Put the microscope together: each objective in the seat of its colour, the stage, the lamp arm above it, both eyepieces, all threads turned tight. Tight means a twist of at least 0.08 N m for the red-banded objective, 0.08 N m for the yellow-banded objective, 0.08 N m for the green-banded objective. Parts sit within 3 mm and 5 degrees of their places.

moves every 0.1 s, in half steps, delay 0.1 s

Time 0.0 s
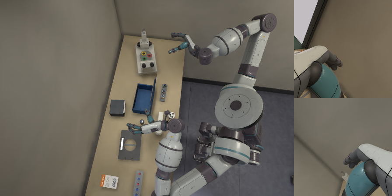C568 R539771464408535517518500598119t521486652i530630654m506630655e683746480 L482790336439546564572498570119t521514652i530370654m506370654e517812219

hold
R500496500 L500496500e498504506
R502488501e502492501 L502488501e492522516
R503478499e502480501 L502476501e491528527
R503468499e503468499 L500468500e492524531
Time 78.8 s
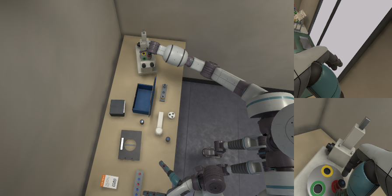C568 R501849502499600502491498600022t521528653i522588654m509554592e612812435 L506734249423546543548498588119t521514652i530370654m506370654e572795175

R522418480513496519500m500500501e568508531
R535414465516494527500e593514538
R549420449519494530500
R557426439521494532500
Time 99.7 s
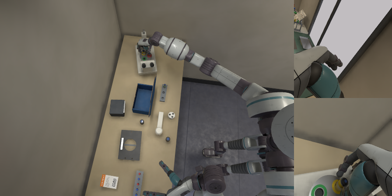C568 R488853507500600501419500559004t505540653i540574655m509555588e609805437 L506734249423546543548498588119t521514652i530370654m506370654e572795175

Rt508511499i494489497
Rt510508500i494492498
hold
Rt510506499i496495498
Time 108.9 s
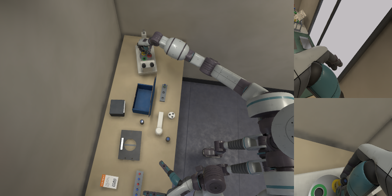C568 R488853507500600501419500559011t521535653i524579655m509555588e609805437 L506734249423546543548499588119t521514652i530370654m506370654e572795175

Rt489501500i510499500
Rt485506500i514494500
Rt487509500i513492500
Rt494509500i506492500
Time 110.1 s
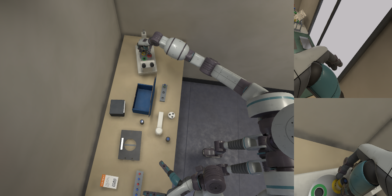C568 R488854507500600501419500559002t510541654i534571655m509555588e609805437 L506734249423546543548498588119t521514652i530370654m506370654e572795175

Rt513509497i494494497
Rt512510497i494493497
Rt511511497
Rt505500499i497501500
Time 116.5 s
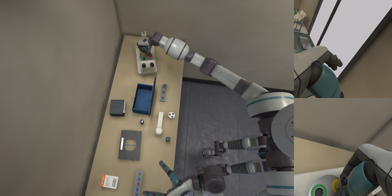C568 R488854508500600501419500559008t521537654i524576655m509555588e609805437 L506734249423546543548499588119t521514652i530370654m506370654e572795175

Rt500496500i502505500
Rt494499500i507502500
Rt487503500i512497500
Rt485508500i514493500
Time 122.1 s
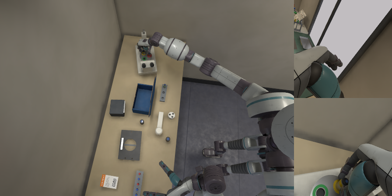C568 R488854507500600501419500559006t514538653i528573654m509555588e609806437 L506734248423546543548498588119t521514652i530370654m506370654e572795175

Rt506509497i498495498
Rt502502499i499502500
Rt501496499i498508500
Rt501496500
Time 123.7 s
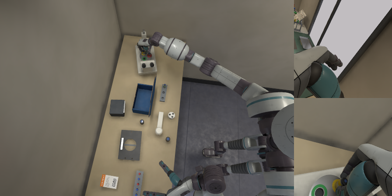C568 R488854507500600501421500561009t522536653i523578655m509554592e609806437 L506734249423546543548498588119t521514652i530370654m506370654e572795175

R500500500500504500500t500507498i501493498
R500500500500506500500t501517496i502485495m500500497
R500500500500512500500t503525492i504478491m500499496
R500500500500516500500
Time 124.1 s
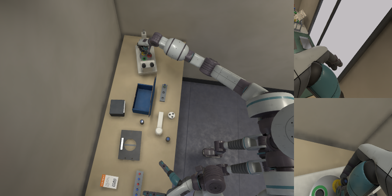C568 R488854507500600501424500565007t521538653i524575655m509554590e609806436 L506734249423547543548498588119t521514652i530370654m506370654e572795175

R500500500500520500500t503524493i504477492m500500496
R502500501500520500500m500500496
R502500501500520500500t505524493m500500496
R500500500501520498500m500500496
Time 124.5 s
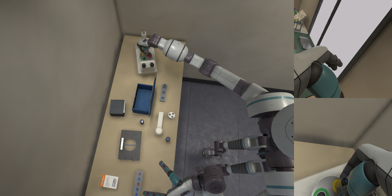C568 R488854507500600501433499575006t519538653i524575655m509554585e608807435 L506734249423546543548498588119t521514652i530370654m506370654e572795175

R500500500501522498500
R500500500500520500500t507524492m500500496
hold
R502500501
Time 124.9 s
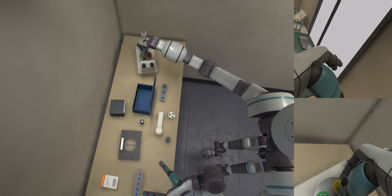C568 R488854507500600501443499582006t517538653i525575655m509554580e606807434 L506734249423547543548498588119t521514652i530370654m506370654e572795175

Rt510524493m500502498
hold
Rt507516496i502485495m500501500
R502500501501498498500t501504499i500496499m500499501
R502500501501494498500t500499500i500501500m500498501
R501500503500494500500
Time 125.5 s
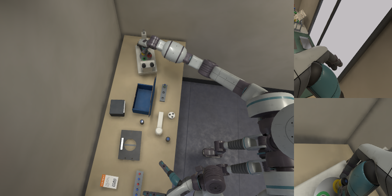C568 R488854507501600501442499581007t517538653i525576655m509555580e606807434 L506734249423547543548498588119t521514652i530370654m506370654e572795175

R501500503500494500500t500499500
Ri500501500
R500500500t500497500i500503500
Rt501493500i498508499m500500505
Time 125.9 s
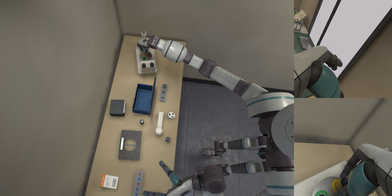C568 R488854508501600501439499579010t517536653i525578655m509554580e607807434 L506734249423546543548498588119t521514652i530370654m506370654e572795175

Rt503493500i498508499m500500508
Rt503497500i498505500m500500508
Rt503500500m499501507
R500494500t502499500i500502500m500500503
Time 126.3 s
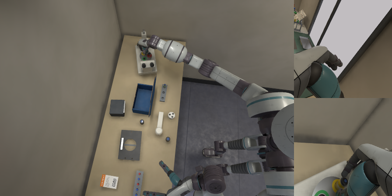C568 R488854508501600501439499579020t520530653i523586655m509553588e607807434 L506734249423546543548498588119t521514652i530370654m506370654e572795175

R500480500t501498500i500502500m500500503
R503458499501500503500m500500502
R511436491508500509500m500501502
R524424485513502517500e573512535
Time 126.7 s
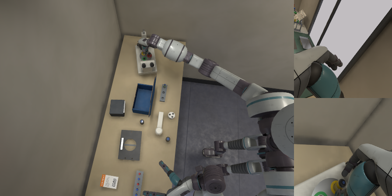C568 R488848507499600502439498579022t521528653i523588655m509554592e610807437 L506734249423546543548498588119t521514652i530370654m506370654e572795175

R539428473516502522500e603516545
R548434464519502525500e614516545
R555446455519502524500
R555446451517500525500e602532518
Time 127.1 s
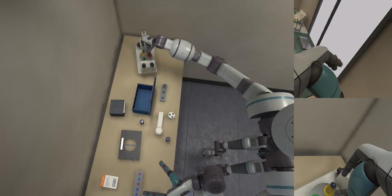C568 R495833502483597516442477578023t521528653i523588655m509554593e632810445 L506734249423546543548498588119t521514652i530370654m506370654e572795175

R557450445517500525500e585562487
R568452436519502525500e584578469
R577454429519502525500e591570469
R581462422516502522500e589558473
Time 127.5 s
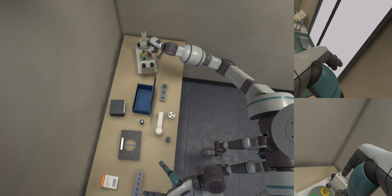C568 R507821490466590529449457574023t521528653i523588655m509554593e650823441 L506734249423546543548498588119t521514652i530370654m506370654e572795175

R576474414509502516500e577550473
R566492406e560540474
R554512402497500497500
R544532401491498489500
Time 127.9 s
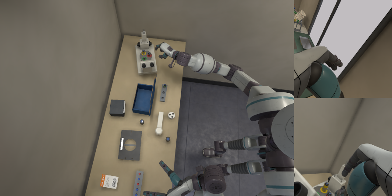C568 R521817472458584534454448571023t521528653i523588655m509554593e663832436 L506734249423546543548498588119t521514652i530370654m506370654e571795176

R535546402487496481500
R528556406482496477500e498510489
R521564408479498474500e486508491
R516572415478498471500
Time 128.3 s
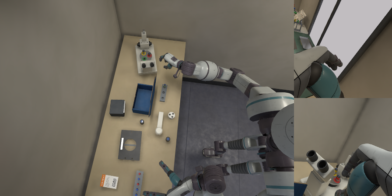C568 R528826452467591525447460575023t521528653i523588655m509554593e664836432 L506734249423546543548498588119t521514652i530370654m506370654e572795175

R512580420479496470500
R507584430477496469500e473506493
R504584444478496471500e476498502
R501574465481498475500e479498499
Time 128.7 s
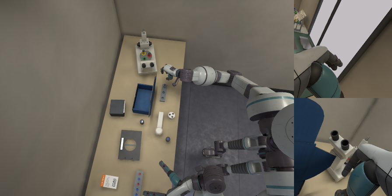C568 R531843436486598511440483578023t521528653i523588655m509554593e660837431 L506734249423547543548498588119t521514652i530370654m506370654e572795175

R503566480484498480500e484506492
R499546489488498485500
R499536496492498491500
R498516499
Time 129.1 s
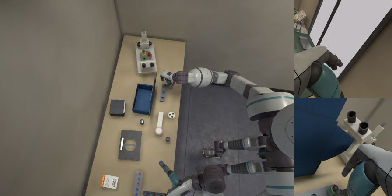C568 R532855431499600501438499578023t521528653i523588655m509554593e657838429 L506734249423547543548498588119t521514652i530370654m506370654e572795175

R500506500499500497500
hold
hold
R500514500
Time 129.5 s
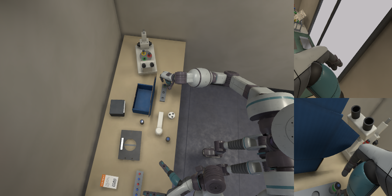C568 R532857431501600500437501578023t521528653i523588655m509554593e657839429 L506734249423546543548499588119t521514652i530370654m506370654e572795175

R501528498499500502500
R501538498
R500536500t500502500i500497500
R500530500t500505500i500494500
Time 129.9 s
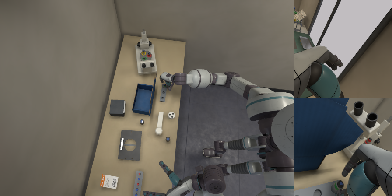C568 R532862431500600499437500578023t521528653i523588655m509554593e659841427 L506734249423546543548498588119t521514652i530370654m506370654e572795175

R500524500
Rt500504500i500494500
Rt500503500i501494500
Rt500503500i501494500
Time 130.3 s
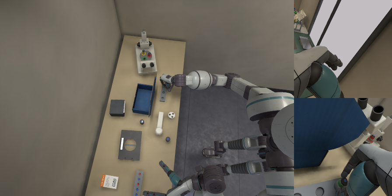C568 R532866431500600500437500578014t521533653i523581655m509554593e660842426 L506734249423547543548498588119t521514652i530370654m506370654e572795175

Rt500504500i501494500
Rt500504500i501494500
Rt500501500i500497499
Rt501504499i501494498m500500499
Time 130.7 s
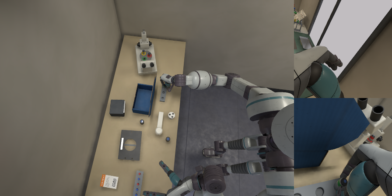C568 R532866431500600500437500578009t521536653i524576656m509555593e660841427 L506734249423546543548498588119t521514652i530370654m506370654e572795175

R501502498t501509497i502490496m500499496
Rt501512497i502488496
Rm500500496
Rm500500496
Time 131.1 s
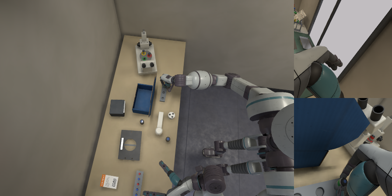C568 R532866431500600500437500578008t521536653i524575655m509554589e660842426 L506734249423547543548498588119t521514652i530370654m506370654e572795175

Rm500500496
R500498500m500500496
R500484500
R499466502501500503500m500500496
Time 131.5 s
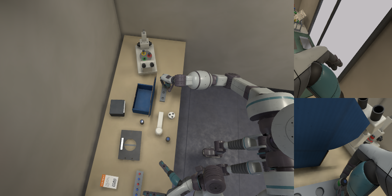C568 R533866431500600500437500578008t521536653i524575655m509554584e660841427 L506734249423546543548498588119t521514652i530370654m506370654e572795175

R501442509508498509500
R502430518516496514500m500500497e517478525
R504418533521496518500m500501498e525470532
R502414549525494521500e531466534
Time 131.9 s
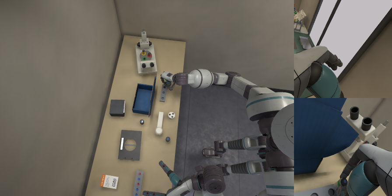C568 R532854434493599507436490576008t521536653i524575655m509554580e662837431 L506734249423546543548498588119t521514652i530370654m506370654e572795175

R500416563525494521500e534466531
R497424571523494520500e533468528
R493428578521494518500e529468527
R490432579522494516500e525470525
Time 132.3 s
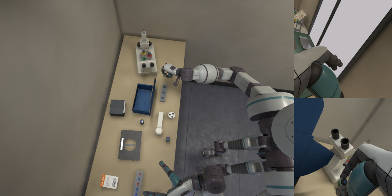C568 R531837448478595523436468570009t521536653i524575655m509555579e668830437 L506734249423546543548498588119t521514652i530370654m506370654e572795175

R485434582520494515500e519470525
R480440584519494513500e511468525
R469450586516492508500e497462527
R455460588512490502500e481454532
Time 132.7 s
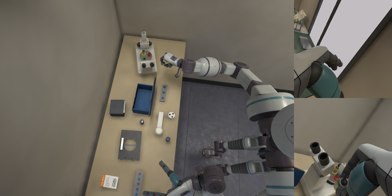C568 R527823465468589534436454562009t521536653i524575655m509555579e670823443 L506734249423546543548498588119t521514652i530370654m506370654e572795175

R436482582504490495500e458446536
R424502574498490489500e439440536
R421516558490490486500e433432536
R430526546486492485500e433434530
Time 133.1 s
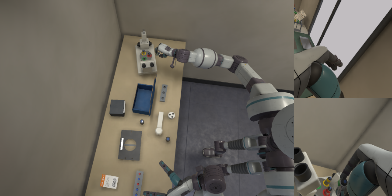C568 R514821481471590533430456556009t521536653i524575655m509555579e659810450 L506734249422546543548499588119t521514652i530370654m506370654e572795175

R435530537487494483500
R438534534484494484500
R439540530482494483500e407514477
R439550526481494481500e397530461
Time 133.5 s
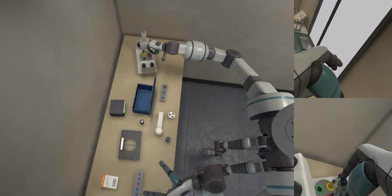C568 R502827489481596522423472557009t521536653i524575655m509555579e643805451 L506734249422547543548499588119t521514652i530370654m506370654e572795175

R438558521480494478500e392520457
R446560517479494480500
R462558512482494483500
R477552505486496487500
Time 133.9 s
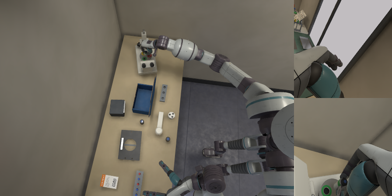C568 R491839494495600507418492557009t521536653i524575655m509555579e622807443 L506734249422547543548499588119t521514652i530370654m506370654e571795175

R489540502491498490500
R494526500494498494500
hold
hold
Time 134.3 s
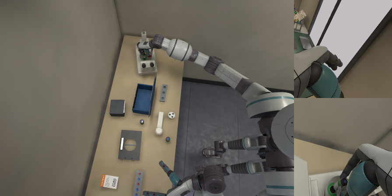C568 R489847494501600500417501555009t521536653i524575655m509555579e617807440 L506734249423547543548499588119t521514652i530370654m506370654e572795175

Rt502512497m500501499
hold
R500502500
R500506500
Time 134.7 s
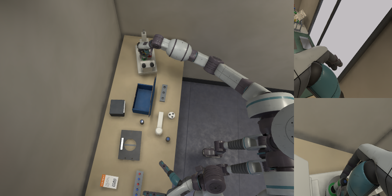C568 R489847494501600500417501555009t522536653i524575655m509556579e617807441 L506734249423546543548498588119t521514652i530370654m506370654e572795175

R501508498
R503508499
R502510501
R502510501
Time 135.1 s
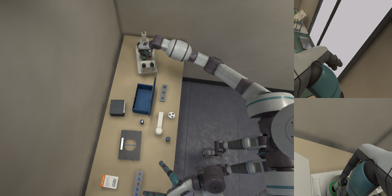C568 R490849494501600500417501555009t522536653i524575655m509556579e617808440 L506734249423547543548498588119t521514652i530370654m506370654e572795175

R500510500
R498510499
R498512499
R500510500
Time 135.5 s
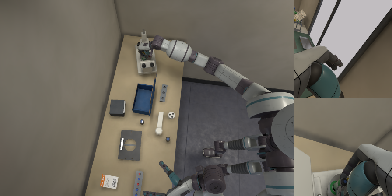C568 R490851494501600500417501555009t522536653i524575655m509556579e617808440 L506734249423546543548498588119t521514652i530370654m506370654e572795175

R502510501
R500500500
hold
hold
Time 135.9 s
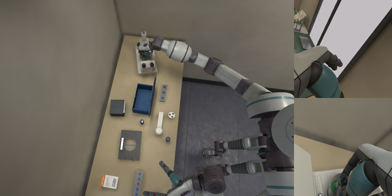C568 R490851494501600500417501555009t522537653i524575655m509556579e617808440 L506734249423546543548498588119t521514652i530370654m506370654e572795175

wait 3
Rt501509498i501491498m500500501
R500500500t500499500i500501500m500500502
Rt500495500i501505500m500500503
Rt496496500i505504500m500500503
